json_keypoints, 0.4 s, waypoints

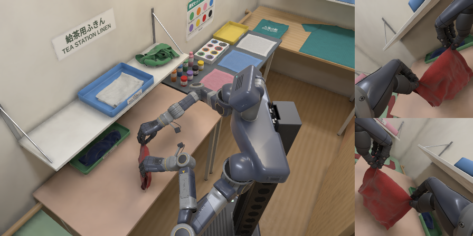R 501 -78 179, 38 20 -90, 79 44 43, 0, tips 13 38 124, 18 52 126, 4 53 126, -13 47 122, -28 49 110. L 471 79 178, 43 -6 -90, -89 13 -44, 0, tips 14 -39 124, 20 -52 126, 4 -51 126, -12 -47 122, -28 -49 109. Base. Camera 295 795 1279, 3 -69 -72, -100 -4 0
{"right": {"points": [454.5, -102.3, 286.9, 492.7, -82.2, 174.5, 508.4, -73.5, 183.2], "thumb": [12.7, 38.1, 124.5], "index": [18.3, 51.7, 125.7], "middle": [3.7, 52.6, 125.7], "ring": [-12.7, 46.8, 121.8], "little": [-27.5, 49.4, 109.6]}, "left": {"points": [419.2, 86.5, 286.1, 462.2, 80.5, 173.8, 480.0, 77.8, 182.5], "thumb": [14.3, -39.3, 124.4], "index": [19.7, -51.9, 126.0], "middle": [3.9, -51.2, 125.9], "ring": [-12.4, -46.8, 122.0], "little": [-27.9, -48.9, 109.2]}, "base": [0.0, 0.0, 0.000]}

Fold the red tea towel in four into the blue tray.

{"right": {"points": [455.1, -102.7, 286.7, 493.2, -82.6, 174.3, 509.0, -73.8, 183.0], "thumb": [18.7, 67.8, 110.3], "index": [19.6, 34.9, 118.5], "middle": [4.6, 43.6, 121.4], "ring": [-12.7, 47.3, 121.8]}, "left": {"points": [419.7, 86.4, 285.9, 462.4, 80.4, 173.5, 480.7, 77.7, 182.4], "thumb": [18.9, -68.2, 111.2], "index": [19.5, -33.0, 117.9], "middle": [5.1, -42.0, 121.5], "ring": [-12.4, -46.7, 122.0], "little": [-27.7, -49.2, 109.1]}, "base": [17.8, 35.0, -0.240]}
